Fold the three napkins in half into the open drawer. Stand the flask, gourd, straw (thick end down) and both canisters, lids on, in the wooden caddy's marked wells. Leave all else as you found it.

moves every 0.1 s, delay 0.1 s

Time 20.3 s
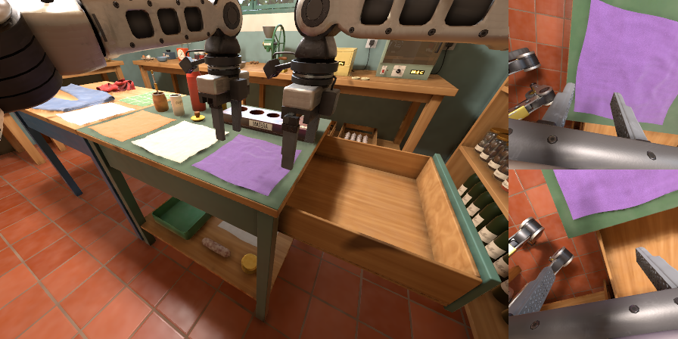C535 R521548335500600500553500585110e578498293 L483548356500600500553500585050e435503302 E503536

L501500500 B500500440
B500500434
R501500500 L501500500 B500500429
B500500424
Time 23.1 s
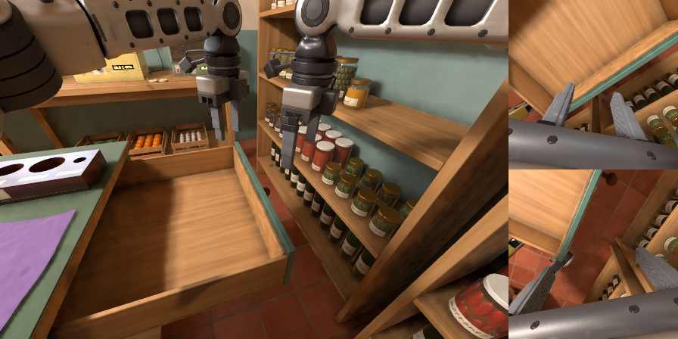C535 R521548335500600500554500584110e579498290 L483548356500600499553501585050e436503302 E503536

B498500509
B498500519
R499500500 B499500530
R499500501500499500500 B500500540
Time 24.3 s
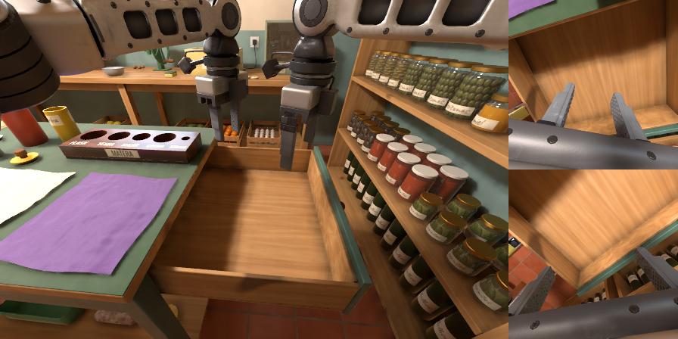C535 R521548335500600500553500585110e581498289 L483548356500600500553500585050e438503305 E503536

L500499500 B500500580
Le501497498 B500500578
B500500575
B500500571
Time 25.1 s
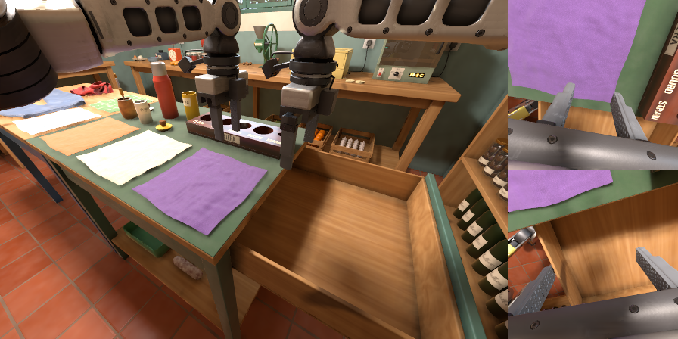C535 R521548335500600500553500585110e580498290 L483548356500600500553500585050e438502304 E503536

B500500533
B500500523
R501500500 L501500500 B500500512
hold
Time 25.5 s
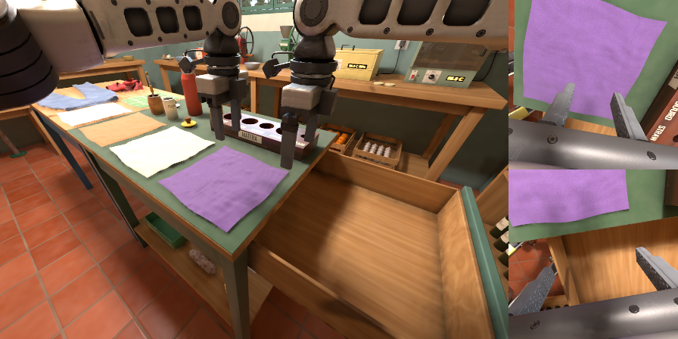C535 R521548335500600500553500585110e579498291 L483548356500600500553500585050e437502303 E503536

hold
hold
L500500500
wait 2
R494505501500501500460 L495505502500501500500
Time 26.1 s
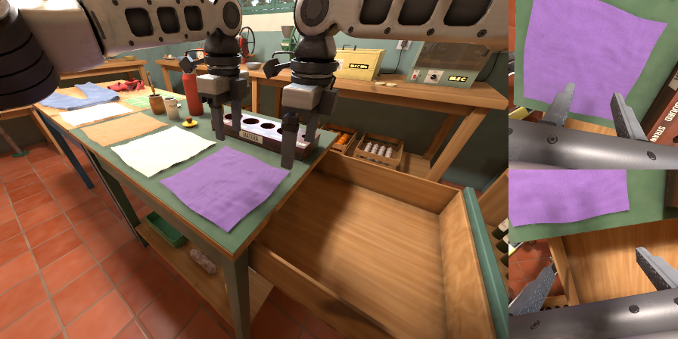C535 R521548335500600500553500585110e579498292 L483548356500600500553501585050e436502303 E503536

R487510502500502500460 L489510505500502500500
R479516503500503500460 L482516508500503500500
R474519504500504500473 L479520509500503500500
R471522505500504500500 L477522510500504500500
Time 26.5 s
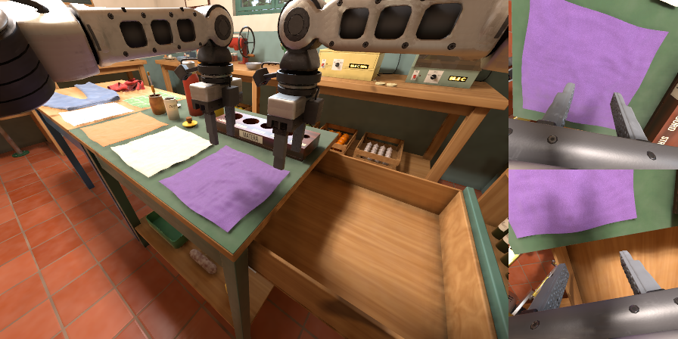C535 R514553336500600500556500583070e575499294 L478553359499600500556500583050e433504303 E503536

R471522505500504500500 L477522511500504500500
R472523504500504500500e475508508 L478523510500504500500
R475524503500504500500e477508507 L480525509500503499500
R482527502e483511507 L485527507500502500500
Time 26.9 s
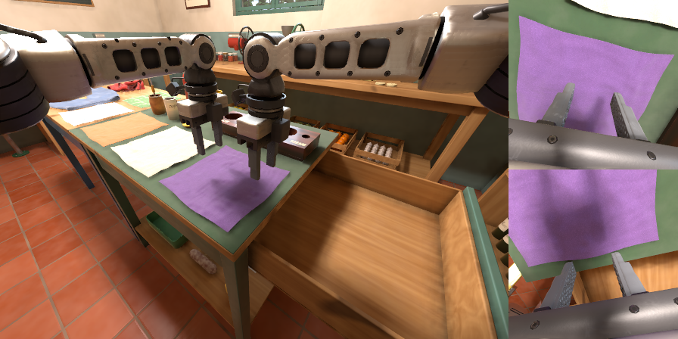C535 R502563338500600500561500579050e564503298 L468563363500600500561500579050e427510304 E503536

R489529502 L491529504500501500500
R495526501 L496526502e496509501
R498520500500501500500 L498519501
R500511500 L501510500
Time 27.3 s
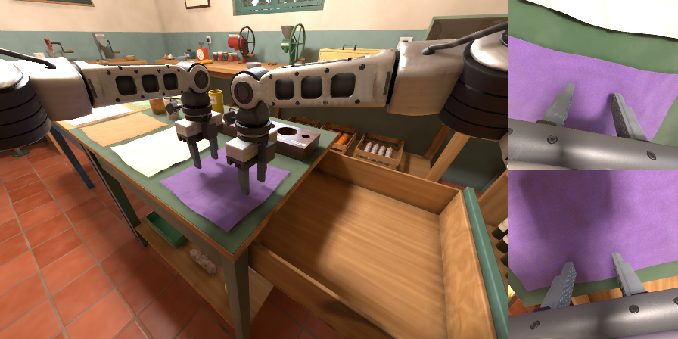C535 R498574338500600500562500579050e559509301 L464575365500600500562500579050e424515305 E503536

hold
L500500500
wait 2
R500501500 L500501500
R500502500 L500503500
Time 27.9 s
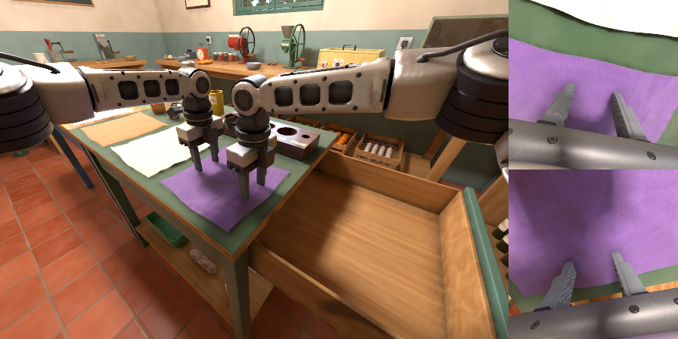C535 R498576338500600500562500578050e559510301 L465576365500600500562500579050e424516305 E503536

R500504500 L500504500
R500504500 L500504500
R500503500 L500503500
R500503500 L500502500
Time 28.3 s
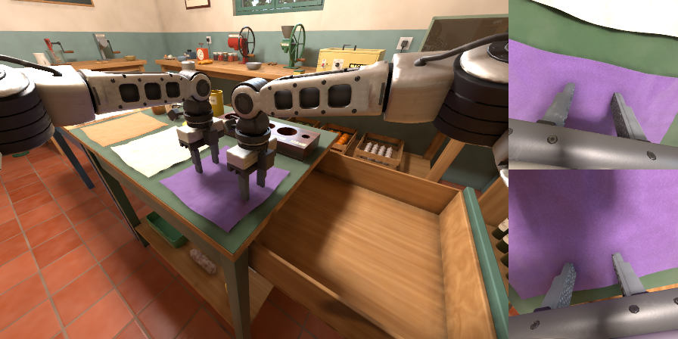C535 R498578338500600500562500578050e559511302 L465578365500600500562500579049e424517305 E503536

R500503500 L500502500
R500504500 L500503500
hold
hold
L500504500
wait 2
R500504500500500500492 L500504500500501500492
hold
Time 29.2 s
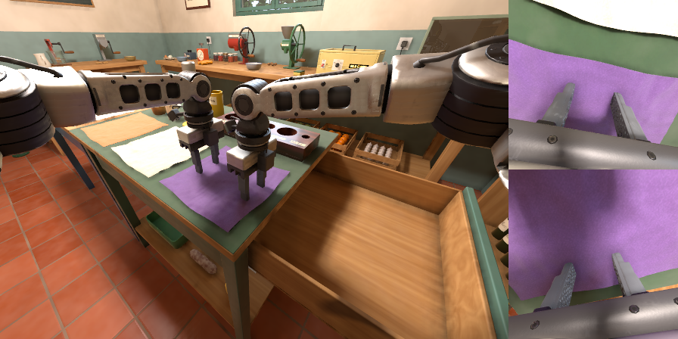C535 R498578338500600500562500578050e559511302 L465578365500600500562500579049e424517306 E503536

R500503500500500500492 L500503500500500500492
hold
R501504501500500500492 L500503500500500500492
hold
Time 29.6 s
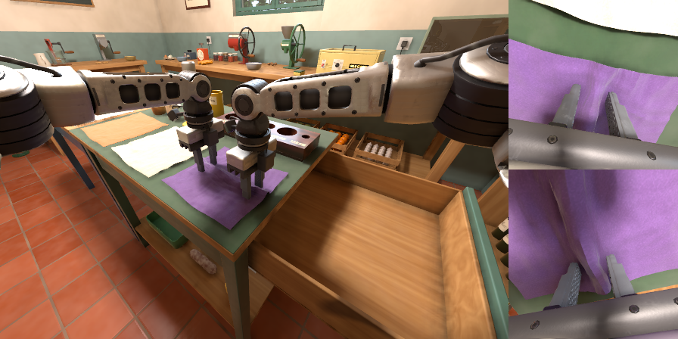C535 R498578338500600500562500578035e559511302 L465578365500600500562500578035e424517306 E503536

R500503500500500500492 L500503500500500500492
hold
R500504500500500500492 L500503501500500500492
hold
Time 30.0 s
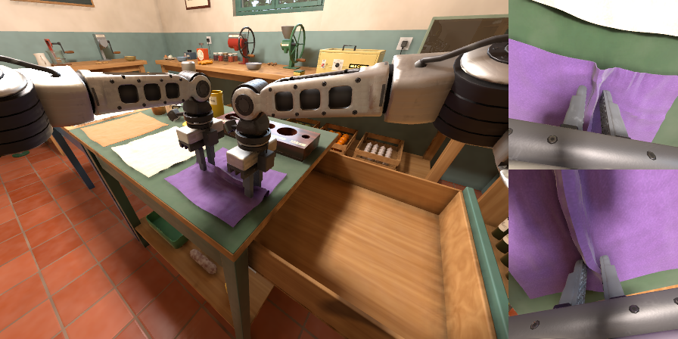C535 R498578338500600501562500578020e559511302 L465578365500600500562500578019e424517305 E503536

R501504500499500499495 L500503501499500500495
hold
R501504500500500500497 L500503500500500500497
hold
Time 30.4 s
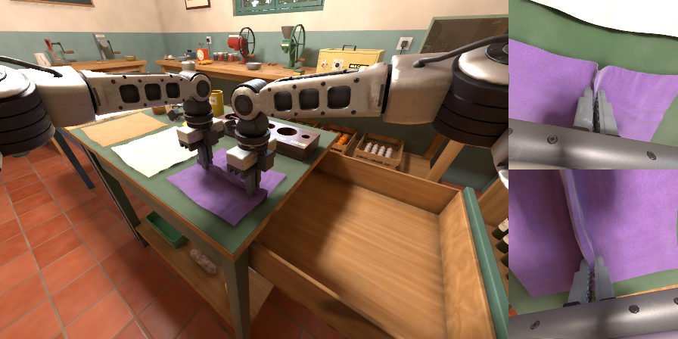C535 R498578338500600500562500578006e559511302 L465578365500600500562500578004e424517306 E503536

hold
L500504500
R500504500499500499497
hold
R500505500
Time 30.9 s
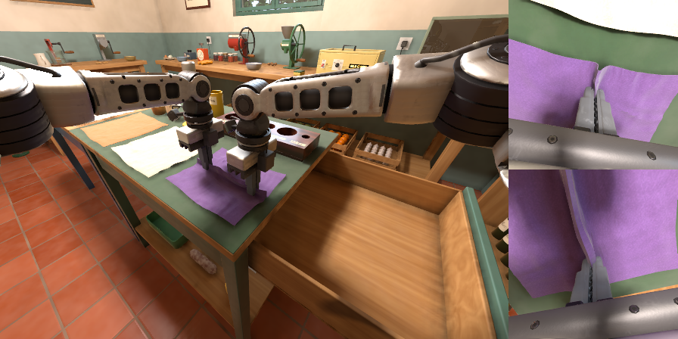C535 R498578338500600500563500578002e559511302 L464578365500600500562500578002e424517306 E503536

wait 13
R501499500 L500498500
R501494500 L500493500
R500485500 L501484500
R500478500 L501477500
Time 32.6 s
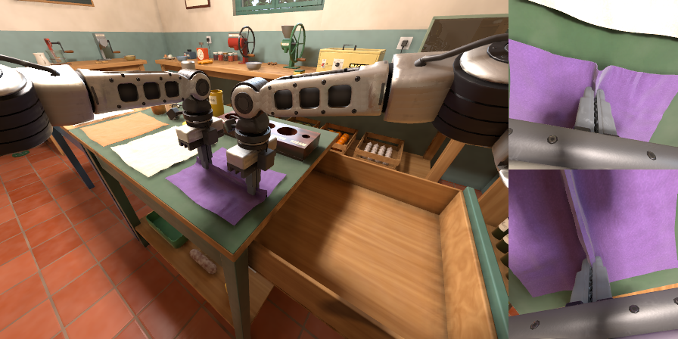C535 R498577338500600500562500578002e559511302 L464577364500600500562500578002e424516305 E503536

R500476500 L500476500
R500476500 L500477500
R500476500 L500476501
R500476500e499489495 L500476501
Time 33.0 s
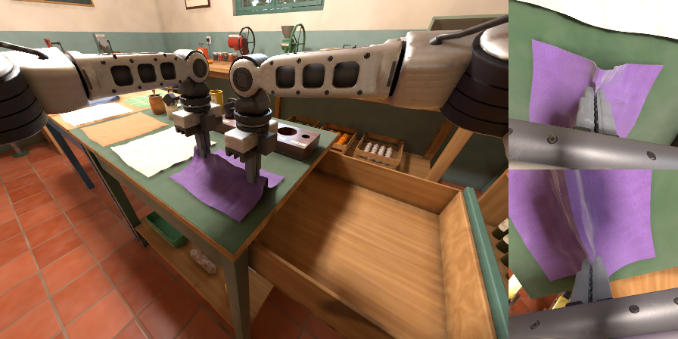C535 R498567338500600500562500578002e559507300 L465567365500600500562500578002e425513304 E503536

R500477500500499500500e498487494 L500477500
R500477500 L500477500
R501477500500500500500 L500477500e508488498
R500477500 L500477500
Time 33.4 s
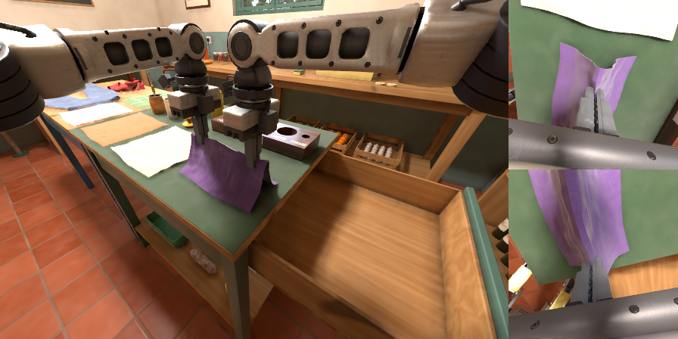C535 R498557338500600500562500579002e558502298 L465556365500600500562500578002e427509304 E503536

R500476499 L500477500
R500478500 L500478500
R500482500 L500482501
R500487500 L500486500
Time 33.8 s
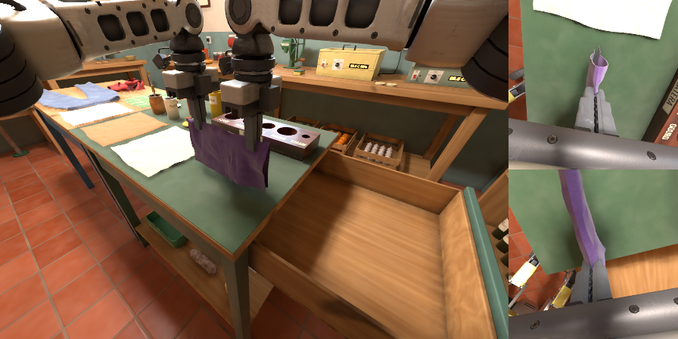C535 R498546338500600500562500578002e557499297 L465546365500600500562500578002e430504303 E503536

R501493500 L500493500
hold
hold
hold
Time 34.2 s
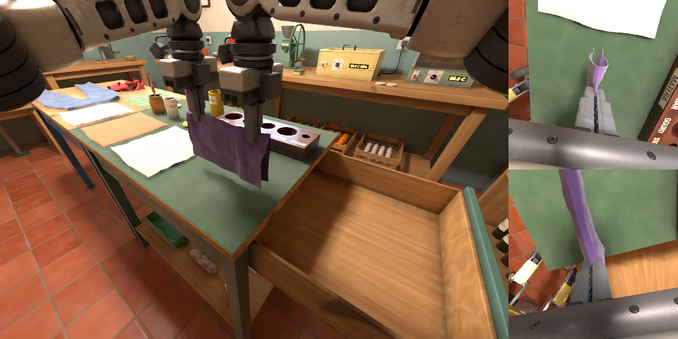C535 R498543338500600500562500578002e556497296 L465542365500600500562500578002e432503303 E503536

hold
hold
hold
hold
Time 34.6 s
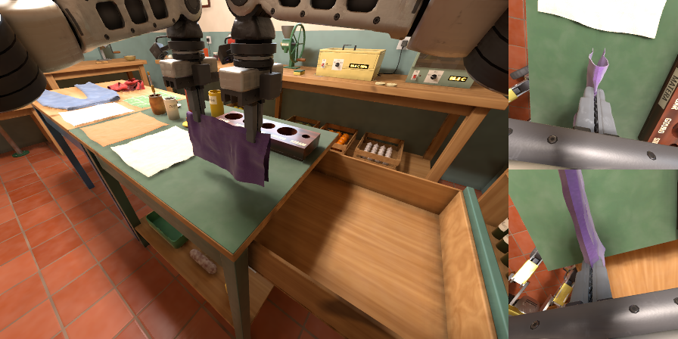C535 R498543338500600500562500578002e556497296 L465543365500600500562500578002e432503303 E503536

hold
hold
hold
hold
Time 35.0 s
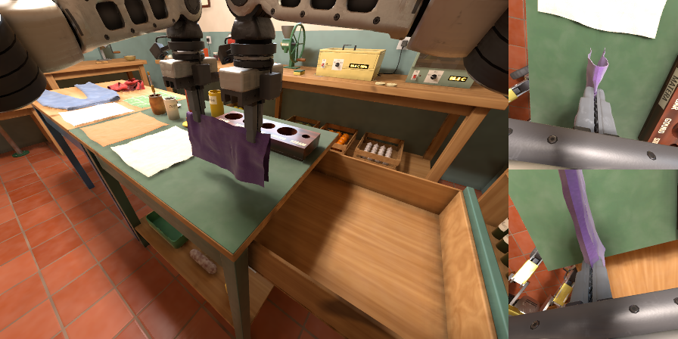C535 R498543338500600500562500578002e556497296 L465543365500600500562500578002e432503303 E503536

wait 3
B500500498
B500500491
R500500500 B500500478
L501500500 B500500464
